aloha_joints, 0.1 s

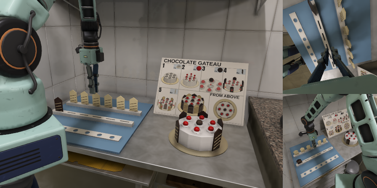R joints -27 39 24 100 -21 45 -60, 389 359 954, 0 0 -100, 85 53 0, 12. Torso joints 424. Base. Camera -16 -477 1251, 60 73 -33, 78 -63 2
[-0.477, 0.682, 0.414, 1.749, -0.370, 0.785, -1.053, 0.09, 0.424, 0.000, 0.000, 0.000]

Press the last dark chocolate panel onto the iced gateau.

[-0.608, 0.700, 0.417, 1.711, -0.374, 0.807, -0.935, 0.09, 0.424, 0.000, 0.000, 0.000]
